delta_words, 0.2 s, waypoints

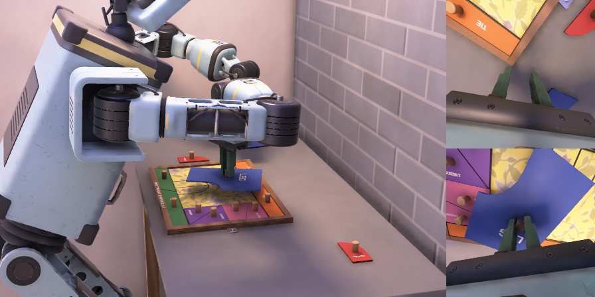R 9 618 1605, -1 100 -1, -61 0 79, 15. L 60 621 1878, 0 100 0, -56 0 83, 34. Base. Camera 696, 0 33 95, 100 0 0

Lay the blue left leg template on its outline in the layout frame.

R left 20 up 1 away 54 tipaway 1 ccw 10 close 15 L right 17 away 56 ccw 4 B500500500
